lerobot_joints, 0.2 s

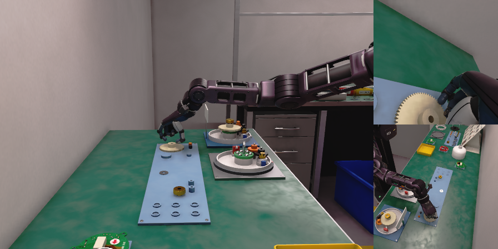R joints 58 38 -45 54 38 -61 32, 657 -359 27, 0 0 -100, 93 -37 0, 23, tips 13 15 91, 14 64 92, 5 37 62, -8 34 55, -18 33 50. Torso joints 595. Base. Camera 445 591 332, 16 -96 -24, -99 -16 -1
{"j1.pos": 58.2, "j2.pos": 37.8, "j3.pos": -45.3, "j4.pos": 54.1, "j5.pos": 37.8, "j6.pos": -60.6, "j7.pos": 31.8, "grip.pos": 29, "thumb_x.pos": 13.2, "thumb_y.pos": 14.8, "thumb_z.pos": 90.8, "index_x.pos": 13.5, "index_y.pos": 64.1, "index_z.pos": 91.9, "middle_x.pos": 5.3, "middle_y.pos": 36.9, "middle_z.pos": 62.1, "ring_x.pos": -8.0, "ring_y.pos": 33.6, "ring_z.pos": 55.4, "little_x.pos": -17.8, "little_y.pos": 32.7, "little_z.pos": 50.3, "t1.pos": 594.6, "forward.pos": 0.0, "left.pos": 0.0, "turn_left.pos": 0.0}

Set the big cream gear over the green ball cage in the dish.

{"j1.pos": 57.3, "j2.pos": 37.1, "j3.pos": -45.3, "j4.pos": 52.9, "j5.pos": 37.4, "j6.pos": -58.9, "j7.pos": 31.9, "grip.pos": 29, "thumb_x.pos": 13.2, "thumb_y.pos": 14.9, "thumb_z.pos": 91.5, "index_x.pos": 13.5, "index_y.pos": 64.2, "index_z.pos": 91.9, "middle_x.pos": 5.3, "middle_y.pos": 36.9, "middle_z.pos": 62.2, "ring_x.pos": -8.1, "ring_y.pos": 33.6, "ring_z.pos": 55.3, "little_x.pos": -17.7, "little_y.pos": 32.7, "little_z.pos": 50.4, "t1.pos": 594.6, "forward.pos": 0.0, "left.pos": 0.1, "turn_left.pos": 0.0}
